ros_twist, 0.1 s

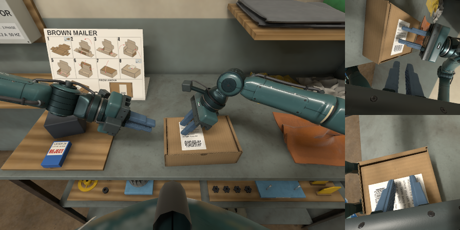R 463 -40 93, 0 52 -85, 100 5 3, 28. L 409 65 165, 8 -85 -51, 4 -51 86, 13. Base. Head 0 46. Camera 111 0 513, 70 0 -72, 0 -100 0

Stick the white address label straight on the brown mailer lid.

right_twist: {linear: {x: 0.005, y: -0.112, z: 0.004}, angular: {x: 0.00, y: 0.00, z: 0.00}}
right_gripper: {position: 0.028}
left_twist: {linear: {x: 0.000, y: 0.000, z: 0.000}, angular: {x: 0.00, y: 0.00, z: 0.00}}
left_gripper: {position: 0.013}
cmd_vel: {linear: {x: 0.000, y: 0.000}, angular: {z: 0.00}}
head: {pan: 0.00, tilt: 0.00}
